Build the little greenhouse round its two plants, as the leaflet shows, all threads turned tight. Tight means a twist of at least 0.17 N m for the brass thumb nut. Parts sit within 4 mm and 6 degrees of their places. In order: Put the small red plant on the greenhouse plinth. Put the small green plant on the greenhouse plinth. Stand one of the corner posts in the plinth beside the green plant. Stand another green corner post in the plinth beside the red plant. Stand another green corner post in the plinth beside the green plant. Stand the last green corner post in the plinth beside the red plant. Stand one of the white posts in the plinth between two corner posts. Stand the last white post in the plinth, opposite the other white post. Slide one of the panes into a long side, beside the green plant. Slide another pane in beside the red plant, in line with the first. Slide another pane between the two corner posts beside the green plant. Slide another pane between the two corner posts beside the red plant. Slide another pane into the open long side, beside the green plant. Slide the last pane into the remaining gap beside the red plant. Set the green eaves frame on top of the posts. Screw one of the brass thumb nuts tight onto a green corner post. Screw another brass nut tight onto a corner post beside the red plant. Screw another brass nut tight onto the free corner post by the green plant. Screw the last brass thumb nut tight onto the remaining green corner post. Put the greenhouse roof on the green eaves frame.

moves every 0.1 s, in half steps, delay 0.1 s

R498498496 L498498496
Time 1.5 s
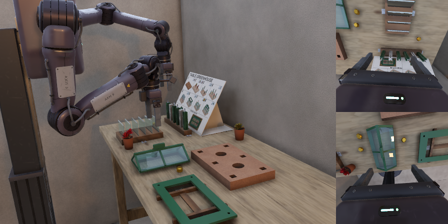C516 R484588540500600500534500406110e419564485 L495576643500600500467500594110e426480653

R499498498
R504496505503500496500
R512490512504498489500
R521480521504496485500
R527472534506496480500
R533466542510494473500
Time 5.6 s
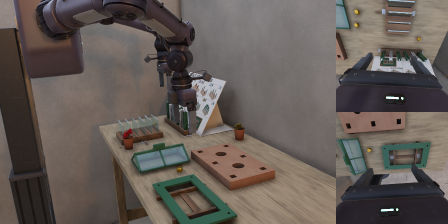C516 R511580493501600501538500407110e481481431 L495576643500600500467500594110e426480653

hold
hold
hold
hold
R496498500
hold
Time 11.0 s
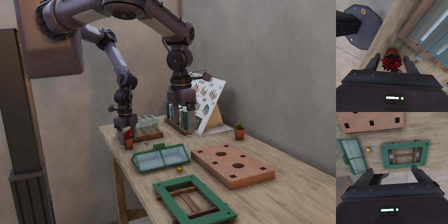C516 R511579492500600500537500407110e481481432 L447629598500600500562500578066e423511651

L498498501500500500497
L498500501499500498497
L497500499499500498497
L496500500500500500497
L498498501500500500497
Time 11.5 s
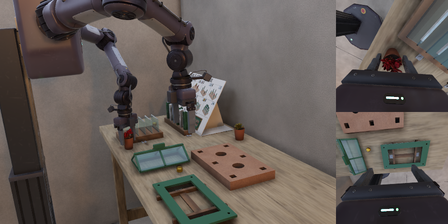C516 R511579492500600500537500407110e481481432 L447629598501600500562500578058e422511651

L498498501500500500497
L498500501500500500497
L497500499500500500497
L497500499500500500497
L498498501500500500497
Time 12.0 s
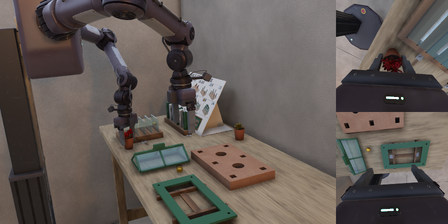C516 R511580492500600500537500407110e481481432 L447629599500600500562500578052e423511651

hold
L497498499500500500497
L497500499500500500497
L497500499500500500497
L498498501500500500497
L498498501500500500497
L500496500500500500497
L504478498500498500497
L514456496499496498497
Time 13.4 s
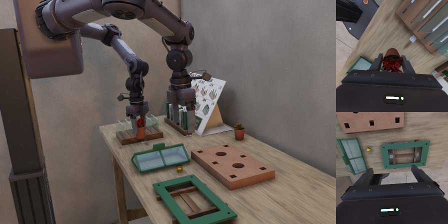C516 R511579492500600500537500407110e481481432 L469612592500600500548500588052e434505646

L600454464502482499497
L576462473502488499497
L550474483499492498497
L522486494
hold
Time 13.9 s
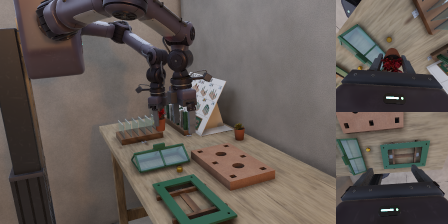C516 R511580492500600500537500407110e481481431 L488604585500600500538500592052e445503636

hold
L498500501500500500497
L498500501500500500497
L498498501500500500497
L496498502500500500497 B505497494
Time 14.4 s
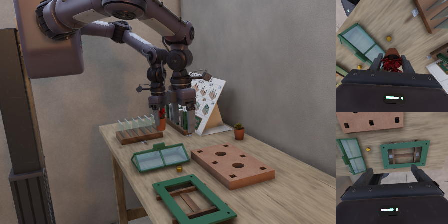C516 R511580492500600500537500407110e481481431 L488604585500600500538500592052e445503636

L496498502500500500497 B513492485
L500500500500500500497 B521487474
L506502495501500502497 B528482465
L506500495501500502497 B535478458
L502498495500500500497 B539475452
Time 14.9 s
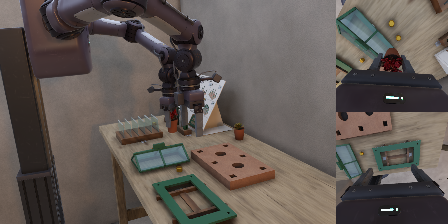C516 R521579477500600500527500404110e485481419 L508604571500600500548500588052e471503626

L498498496502500499497 B541474449
L493496499 B541473449
L491494500499500498497 B539474451
B536476454
L495498503 B532480460
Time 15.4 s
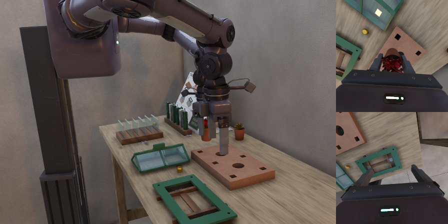C516 R533580447500600500510500400110e487481399 L537604543500600500562500578052e506503607

L497498504500500500500 B525484469
L496498506500500500497 B517489478
L494496507500500500497 B509494488
hold
L494498505497500499497
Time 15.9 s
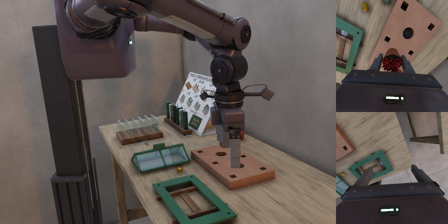C516 R537580431500600500500500400110e486481386 L549604526500600501569500572052e527503590

hold
L500500500500500500500
L503500496502500499497
L503500496500500500497
L498498501500500500497
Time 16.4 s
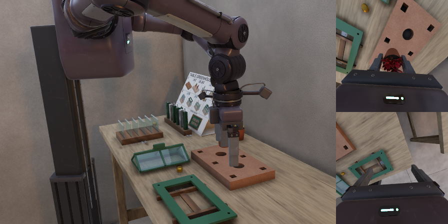C516 R537580432500600500501500400110e486481386 L549604527501600500569500572052e527503590

hold
hold
hold
L508510494500498500500
L520524482500494500500
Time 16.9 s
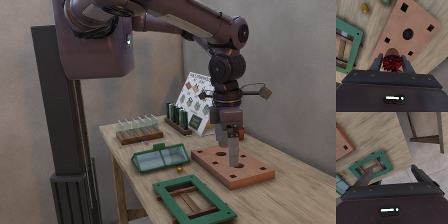C516 R536579432500600500501500400110e486481386 L550605526500600500569500573052e527504589

L536536472500490500497
L546542467500488500497
L536540474499490498497
L520530486
L505516497
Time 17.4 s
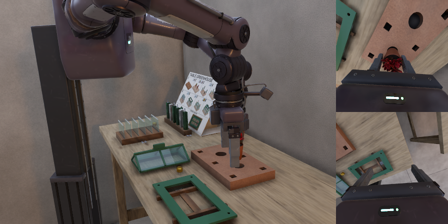C516 R537580432500600500501500400110e486481386 L559616519500600500563500578052e529510577

hold
L497498504500500500500
hold
hold
hold
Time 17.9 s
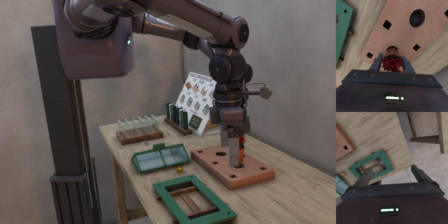C516 R537580432500600500501500400110e486481386 L560616519501600500563500578052e529511576

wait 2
L497498504500500500497
L497498504500500500497
L496498502500500500497
L497498504500500500497
L497498504500500500497
L499498503500500500497
L498498501500500500497
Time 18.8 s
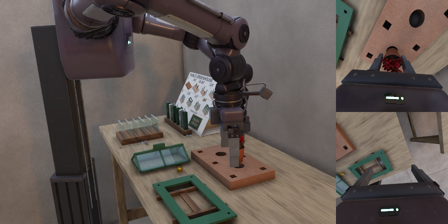C516 R537580432500600500501500400110e486481386 L559616519500600500563500578052e529511576

L496498502500500500497
L496498502499500498497
L499498503499500498497
L497498504500500500497
L496498502500500500497
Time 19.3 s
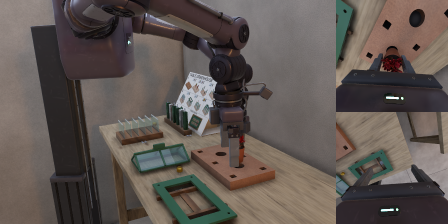C516 R537580432500600500501500400110e486481386 L560616519501600500563499578052e529511577

hold
L498500501500500500497
L500504500500500500497
L500506500500500500497
L500508500500500500497
L500508500500500500497
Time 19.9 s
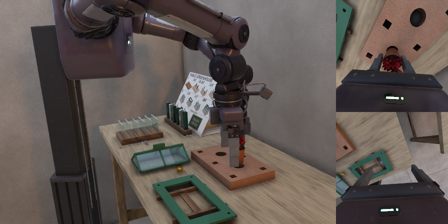C516 R537580432500600500501500400110e486481386 L560618518501600500563499578052e529512575

L499508503500500500497
L499508503499500498497
L498508501499500498497
L496508502498500501497
L496510502498500501497
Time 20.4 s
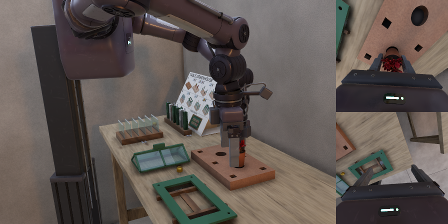C516 R537580432500600500501500400110e486481386 L560621518501600500563499578052e528513574

L499510503
L499508503500500500497
L497508504500500500497
L496508502
L498508501500500500497
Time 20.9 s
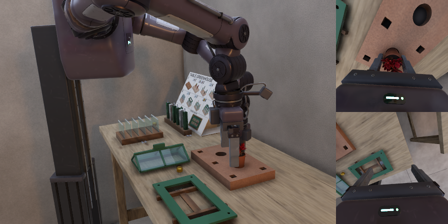C516 R537580432500600500501500400110e486481386 L560624518500600500563500578052e528515573

L498510501500500500497
L496508502500500500497
hold
L499498503
hold
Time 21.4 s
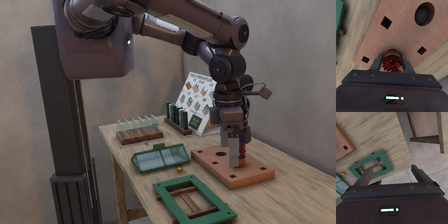C516 R536580432500600500501500400110e486481386 L560626518500600500563500578052e527516572

L499498503500500500497
L496498502500500500497
L496498502499500498497
L496498502499500498497
L499498503500500500517
hold
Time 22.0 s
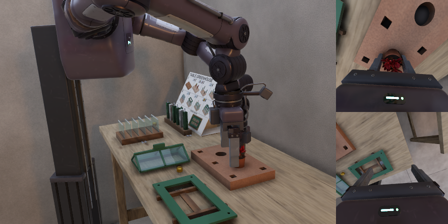C516 R537580432500600500501500400110e486481386 L560626518501600500562500578052e527516572

hold
hold
hold
hold
hold
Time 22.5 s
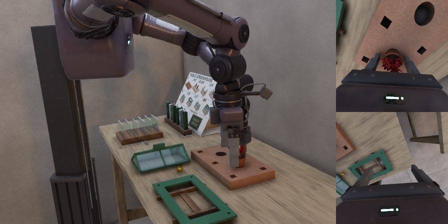C516 R537580432500600500501500400110e486481386 L560626518500600500563500578069e527516572

hold
hold
L496478502
L496452502500500500509
L498432501
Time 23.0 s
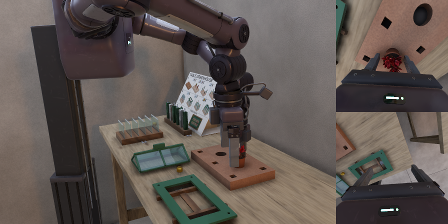C516 R537580432500600500501500400110e486481386 L560621518500600500563500578069e528514574

L497420504
L499410507
L501408515e507450525
L509420538
L518438562
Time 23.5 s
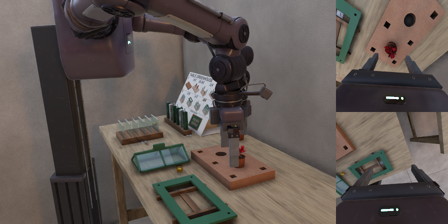C516 R536580432500600500501500400110e486481386 L561597522501600500563500578078e529502584

L524462588
L525486610
L525504619500498500500
L520514619e472492557
L515520617e473492550
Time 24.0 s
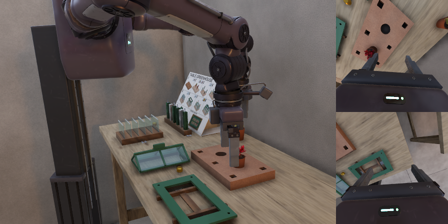C516 R537579432500600500501500400110e486481386 L569594551500600500562500579078e523497602

L512522616
L512526616
L515530617
L519532615
L522532611
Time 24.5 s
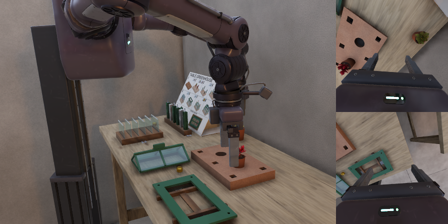C516 R536579432500600500501500400110e486481386 L574602583500600500562500579078e515499614

L526532607e504510494
L528532597
L524524570
L512518543
L503508521
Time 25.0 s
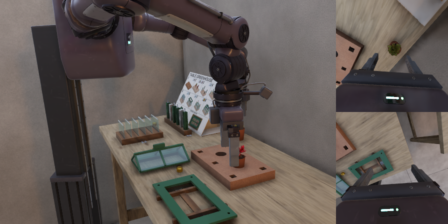C516 R537579432500600500501500400110e486481386 L581610606500600500562500578078e516502612

L500500504
hold
L497498499
L496502500
L494520501
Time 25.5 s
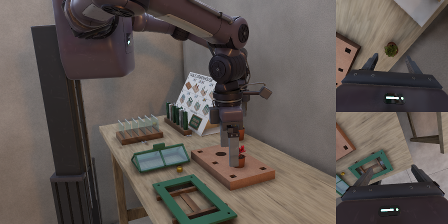C516 R536579432500600500501500400110e486481386 L581611607500600500562500579078e516503611

L494540501
L494556501
L495562498
L497556499
L497544499
